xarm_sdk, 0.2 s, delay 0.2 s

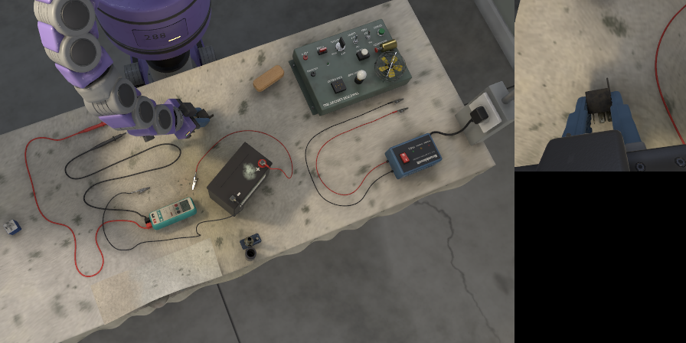R 410 44 30, -21 56 -80, 93 36 0, 27. Camera 907 9 1303, -24 11 -97, 27 96 4
arm.set_servo_cartesian([409.6, 44.1, 29.9, 179.8, -36.5, 111.3])
arm.set_gripper_position(242)

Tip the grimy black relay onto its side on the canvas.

arm.set_servo_cartesian([409.5, 44.7, 21.9, 179.8, -36.6, 111.3])
arm.set_gripper_position(5)
